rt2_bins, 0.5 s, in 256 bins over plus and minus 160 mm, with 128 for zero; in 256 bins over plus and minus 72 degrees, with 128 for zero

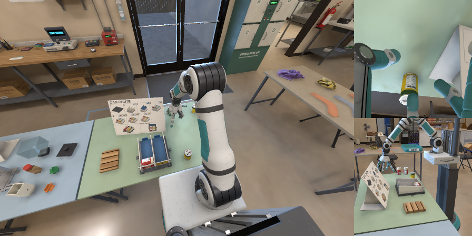R 632 19 150, 17 -1 -99, 72 69 12, 65, tips 0 -41 147, 111 -36 131, 24 33 147, -24 32 146, -113 -37 129. Base. Camera 17 167 879, 61 -16 -77, -26 -97 0

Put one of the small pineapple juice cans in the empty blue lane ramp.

0 215 116 125 112 121 180 151 128 128 128 128 128 128 128 128 128 128 128 128 128 128 128 128 128 128
